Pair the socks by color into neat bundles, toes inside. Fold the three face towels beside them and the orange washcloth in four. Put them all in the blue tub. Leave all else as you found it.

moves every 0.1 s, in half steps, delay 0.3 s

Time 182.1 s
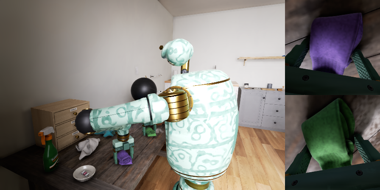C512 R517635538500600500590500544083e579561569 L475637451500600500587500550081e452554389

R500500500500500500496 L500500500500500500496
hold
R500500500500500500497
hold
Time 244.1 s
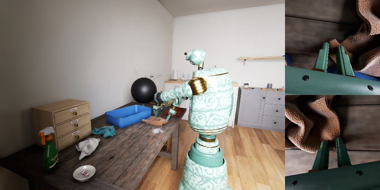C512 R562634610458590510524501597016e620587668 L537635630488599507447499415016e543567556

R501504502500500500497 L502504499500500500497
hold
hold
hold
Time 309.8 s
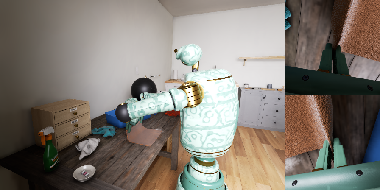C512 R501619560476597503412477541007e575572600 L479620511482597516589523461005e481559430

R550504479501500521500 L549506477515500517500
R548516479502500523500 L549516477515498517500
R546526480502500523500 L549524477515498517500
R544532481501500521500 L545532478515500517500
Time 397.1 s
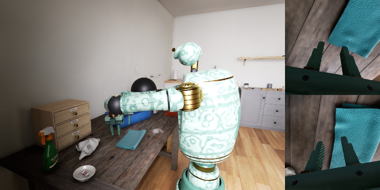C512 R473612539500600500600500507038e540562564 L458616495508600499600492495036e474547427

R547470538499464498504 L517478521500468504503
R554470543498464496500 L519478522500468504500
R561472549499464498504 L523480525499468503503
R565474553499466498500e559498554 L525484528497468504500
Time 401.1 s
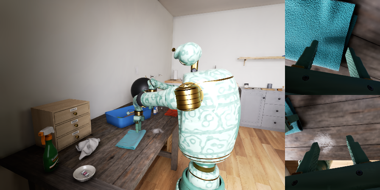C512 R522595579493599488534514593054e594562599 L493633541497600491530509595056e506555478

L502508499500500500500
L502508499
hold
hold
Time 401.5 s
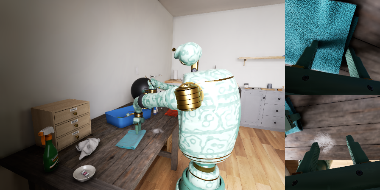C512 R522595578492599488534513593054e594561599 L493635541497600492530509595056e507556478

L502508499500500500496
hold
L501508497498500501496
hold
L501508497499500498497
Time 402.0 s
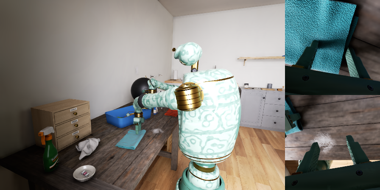C512 R522595578493599488534514593054e594562599 L493635541497600492530508595052e507556478

hold
L501508497498500501496
L501508497498500501500
L501508497500500500497
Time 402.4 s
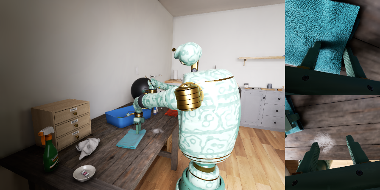C512 R522595579493599488534514593054e594562599 L493635541498600492530508595046e507556478

hold
hold
hold
L501508497499500498496
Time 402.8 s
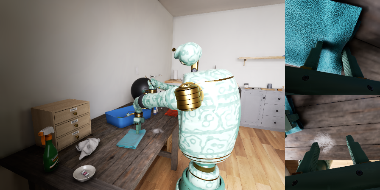C512 R522595579493599488534514593054e594562599 L493635541497600492530509595040e507556478

hold
L501508497500500500496
hold
hold
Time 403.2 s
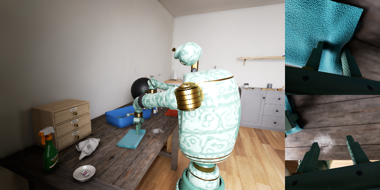C512 R522595579493599488534514593054e594562599 L493635541498600492530509595036e507556479

hold
L502508499500500500496
hold
L502508499500500500496
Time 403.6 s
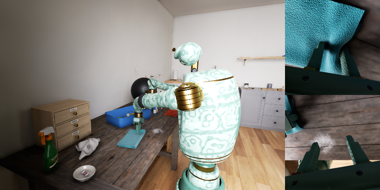C512 R522595579493599488534514593054e594562599 L493635541497600492530509595032e507556478

hold
L502508499499500498497
hold
L502508499502500499496
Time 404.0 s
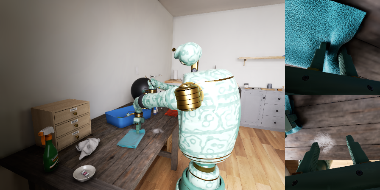C512 R522595579493599488534514593054e594562599 L493635541497600491530509595026e507556479

hold
L502508499502500499496
hold
L502508499500500500497
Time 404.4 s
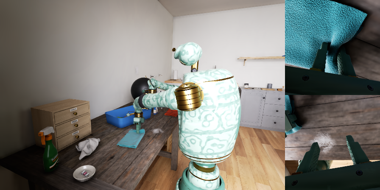C512 R522595578493599488534514593054e594562599 L493635541497600491530509595021e507556479

hold
L503508501501500497496
hold
L502508499502500499496
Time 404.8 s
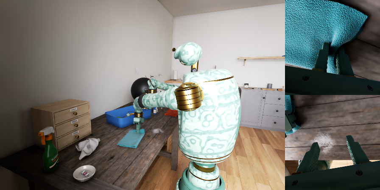C512 R522595579493599488534514593054e594562599 L493635540497600491530510595016e507556479

hold
L503508501500500500497
hold
L503508501502500499497
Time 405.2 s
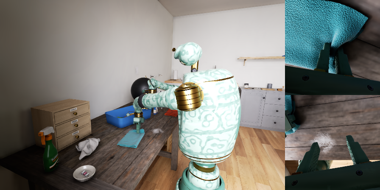C512 R522595579493599488534514593054e594562599 L493635540497600491530509595012e507556478

hold
L502508499501500497497
hold
L503508501500500500500
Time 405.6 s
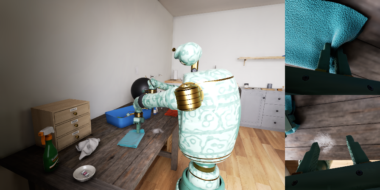C512 R522595578493599488534513593054e594562599 L493635541497600491530509595010e507556479

hold
hold
hold
L501492497505500497500
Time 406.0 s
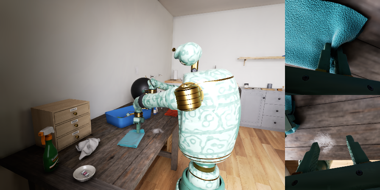C512 R522595578493599488534513593054e594562599 L493635541497600491530510595009e508556479

L500474496509500496500
L498464490512500497497
L497458484512500497500
L494456478517500494500e439456447
L492456473523500491500e434456436
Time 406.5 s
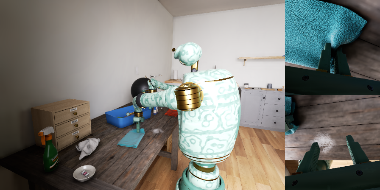C512 R522595579493599488534514593054e594562599 L493632540498600495530505595008e500552474

L489456463524500491500e433464419
L489458459523500491500
L493472472514500493500
L498488490
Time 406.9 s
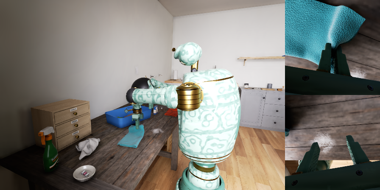C512 R522595579493599488534514593054e594562599 L492623535502600509530491595007e486543460

hold
hold
hold
hold
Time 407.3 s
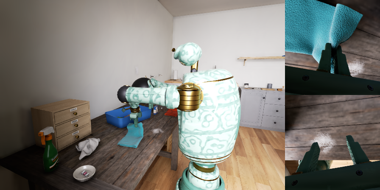C512 R522595579493599488534514593054e594562599 L490618530506598518530481594007e481541453

L494494478512500497500
L489488459523500493500
L484486448527500492500
L485492450527500492500
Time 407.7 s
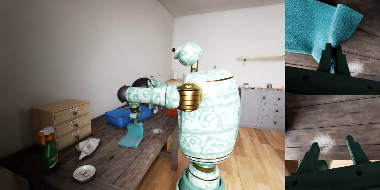C512 R522595579493599488534514593054e594562599 L490618530506598518530481593007e480541450

L486504451527500492500
L485514450527500492500
L485524450527500492500
L487530453525500492500
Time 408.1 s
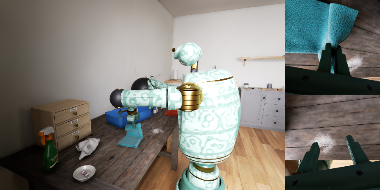C512 R522595579493599488534514593054e594562599 L487616519512592537528461588007e473545428

L489532459521500492500
L489534463515500495500
L490536469513500496500
L493534477512498497500
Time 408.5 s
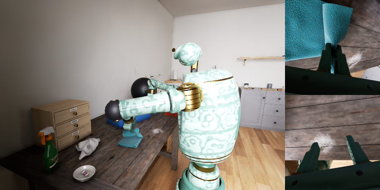C512 R522595579493599488534514593054e594562599 L484622509517583554526444579007e474555409

L496520487507498497500
L499508494
L502500499
hold
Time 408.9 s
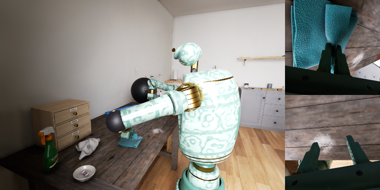C512 R522595579493599488534514593054e594562599 L482630502519577561523436574007e477561402

hold
L500496500500500500509
L501494502500500500525
L503494501
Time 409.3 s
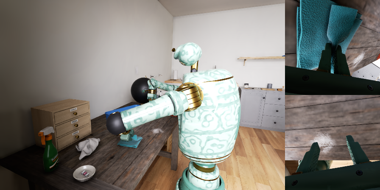C512 R522595579493599488534514593054e594562599 L482630502520577561523436573007e477561402

L502496499
L498498492496500502500
L495500485491500504500
L492502475488502503500
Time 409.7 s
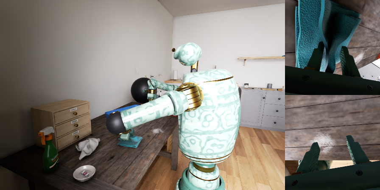C512 R522595579493599488534514593054e594562599 L482629502520577561523436573032e477560402

L492504469488502503500
L490502465488500503500e498478490
L489502463487500504500
L489502463483500506500
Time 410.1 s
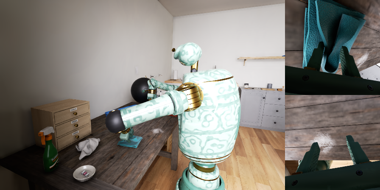C512 R522595579493599488534514593054e594562599 L481630497518582555525442578032e476558401

L491502462479500508500
L489500463479500508500
R499498498 L488500461478502506500
R497500493 L485494465483506506500
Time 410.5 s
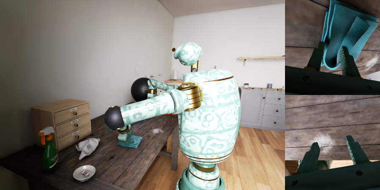C512 R522595579493599488534514593054e594562599 L478630489514588545527453584032e476553399

R493502486497498499500 L482488467488510508503
R488504475 L480480467488512508500
R481508465497498499500 L481472469490512507503
R473512453497498499500 L481466469490514507500
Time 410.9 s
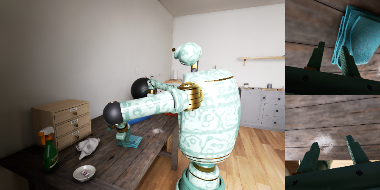C512 R521596577493599487533514593054e593562598 L475629481511594533532465588034e475548398

R468512442498498501500e454522482 L478460468490514507500
R464514433498498501500e449526476 L476454469490512507500
R458516427497496499500e440524471 L476448469490512507503
R454518418e434522465 L475442470490514507500
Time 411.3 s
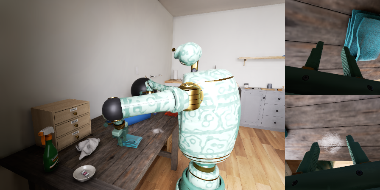C512 R516598567494599486532516593054e585565596 L470622475509596525543474587037e475543395

R454520418498498501500e437522461 L476442474490512507500
R471510448e461512474 L486462485
Re489504490 L497488495498502501500
L500498500
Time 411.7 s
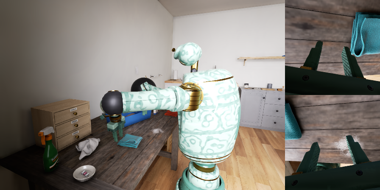C512 R506602550495599484530517594054e571570588 L465610468505598517552482584040e476535391

hold
R497502493
R483512464
R466524434500502500500
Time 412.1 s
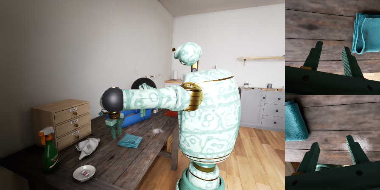C512 R504603548495598483530517594054e569570587 L464608468505598517553483583040e476534391

R461530423
R463530427498502501500e457530447
R469532435e466534447
R472534442499502503500
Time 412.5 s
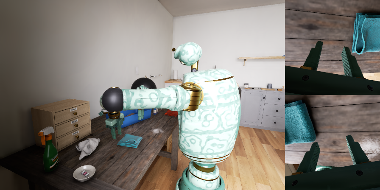C512 R498607537495598483531517593054e561573580 L464608468505598517552483583040e476534391

R475536452499504503500
R478536459
R485538468
R489542472
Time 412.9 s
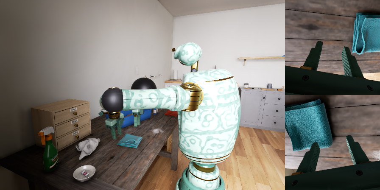C512 R491615524494598482533519593054e555579570 L464608468505598517552483583040e476534391

R490544478
R493542486
R497536493
R501532497
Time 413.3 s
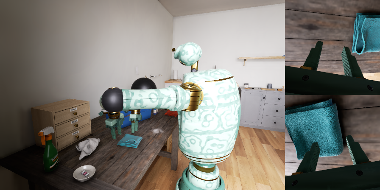C512 R488624518494598482533519592054e553584562 L464608468505598517552483583040e476534391

R502528499
R502524499e510516489
R500514500
hold
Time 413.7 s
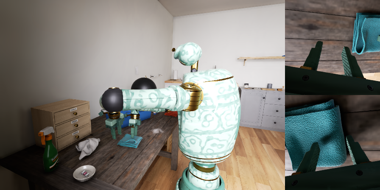C512 R488632517494598482533519592054e554587560 L464608468505598517552483583040e476534391

hold
R502502499500500500496
hold
R501502502500500500496
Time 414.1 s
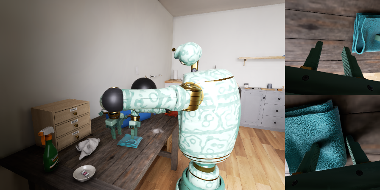C512 R487633517494598482533519592054e555589559 L464608468505598517552483583040e476534391

hold
hold
R501502502502500499496
hold
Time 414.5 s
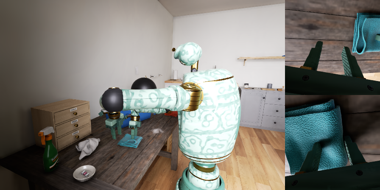C512 R487633517493598481533520592046e555589559 L464608468505598517552483583040e476534391

R502502504502500499496
hold
R501502502502500499497
hold
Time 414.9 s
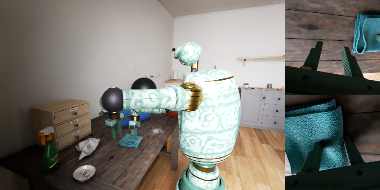C512 R487633517493598481533520592039e555589559 L464608468505598517552483583040e476534391

R501502502502500499496
hold
R503504501500502500496
hold
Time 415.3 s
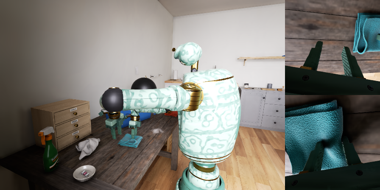C512 R487633517494598482533520592033e555589559 L464608468505598517552483583040e476534391

R502504504502500499500
hold
R502502504502500499496
hold
R502504504502500499496
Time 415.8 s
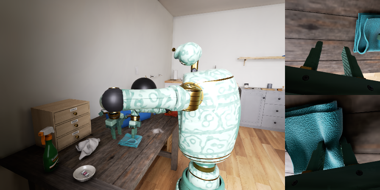C512 R487633517493598481533520592030e555589559 L464608468505598517552483583040e476534391

hold
hold
hold
R501504502500500500496
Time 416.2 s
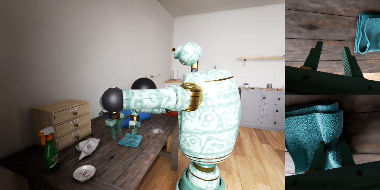C512 R487633517494598482533520592024e555589559 L464608468505598517552483583040e476534391

hold
R504504503502500499496
hold
R502504504502500499496
hold
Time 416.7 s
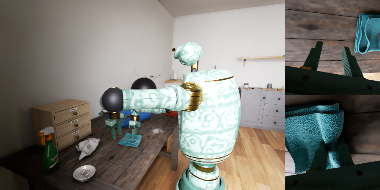C512 R487633517493598481533520592019e555589559 L464608468505598517552483583040e476534391

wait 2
R501504502502500499496
hold
R502504504500502500505
hold
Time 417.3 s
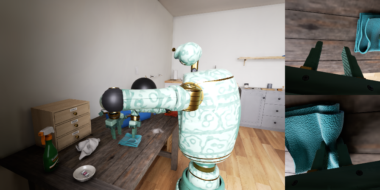C512 R487633517494598481533520592017e555589559 L464608468505598517552483583040e476534391

R501506502502500499505
hold
R501504502502500499505
hold
